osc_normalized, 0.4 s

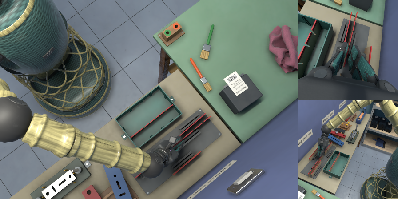R 848 75 99, 10 57 -82, 98 -17 0, 14. Camera 813 -39 1343, -13 14 -98, 75 67 -1

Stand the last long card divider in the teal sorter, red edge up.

[0.014, 0.002, -0.176, 0.020, 0.000, 0.000, 0.75]
